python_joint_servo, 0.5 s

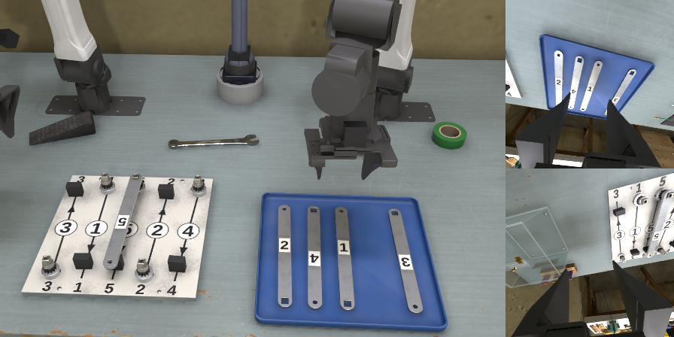R joints -10 6 86 73 87 -8, 370 -351 990, 25 0 -97, 2 100 1, 75. L joints 21 13 91 64 95 22, 381 176 933, 23 1 -97, -2 100 0, 63. Camera 992 74 1468, -75 -4 -66, -4 100 -1
right.servo_j([-0.167, 0.107, 1.506, 1.276, 1.526, -0.144])
right.gripper.move(0.075)
left.servo_j([0.367, 0.229, 1.586, 1.114, 1.661, 0.379])
left.gripper.move(0.063)

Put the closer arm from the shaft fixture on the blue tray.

right.servo_j([-0.172, 0.100, 1.509, 1.276, 1.525, -0.145])
left.servo_j([0.699, 0.246, 1.601, 0.943, 1.830, 0.677])
left.gripper.move(0.059)
